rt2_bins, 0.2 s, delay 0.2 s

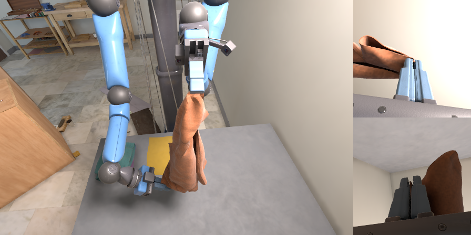R 601 -40 992, 8 82 -57, -100 9 0, 7. L 572 66 1430, 95 -9 -30, 31 0 95, 3. Base. Camera 842 20 1643, -68 0 -73, 7 100 -6

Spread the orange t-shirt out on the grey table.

0 127 121 130 123 126 128 239 128 130 127 128 128 128 242 128 128 128
